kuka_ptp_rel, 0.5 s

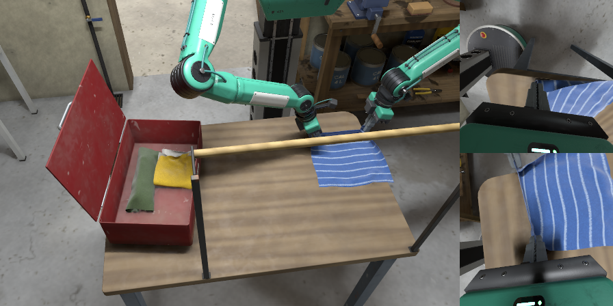R joints 67 22 -118 109 -133 41 16, 375 34 40, 1 43 -90, 100 -2 0, 2. L joints 61 57 -112 120 52 -50 162, 362 224 36, 0 -21 -98, 100 -5 1, 2. Torso joints 810. Base. Camera 1270 -420 1091, -63 10 -77, 16 99 0

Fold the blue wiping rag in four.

R: PTP_REL {A1 -0.14, A2 0.21, A3 0.04, A4 0.04, A5 -0.30, A6 -0.30, A7 -0.06}
R: GRIP(2.9)
L: PTP_REL {A1 -0.85, A2 -0.44, A3 0.03, A4 -0.76, A5 -0.76, A6 0.24, A7 0.11}
L: GRIP(12.8)
